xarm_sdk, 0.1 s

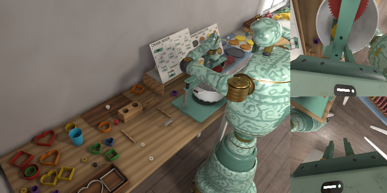R 256 -420 1118, -1 2 -100, 70 -71 -2, 31. L 396 -53 1080, 0 2 -100, -100 2 0, 34. Base. Camera -273 1162 1943, 56 -52 -65, -68 -73 0
right.set_servo_cartesian([256.3, -419.8, 1118.1, -179.1, -0.4, 44.8])
right.set_gripper_position(238)
left.set_servo_cartesian([395.8, -52.6, 1079.9, 179.8, 0.9, -90.9])
left.set_gripper_position(260)
base.move(0.0, 0.0, 0.0)

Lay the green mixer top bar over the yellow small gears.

right.set_servo_cartesian([256.1, -419.7, 1118.2, -179.2, -0.4, 44.8])
left.set_servo_cartesian([395.3, -52.0, 1077.9, 179.9, 0.9, -90.7])
left.set_gripper_position(2)
base.move(0.0, -0.1, 0.0)
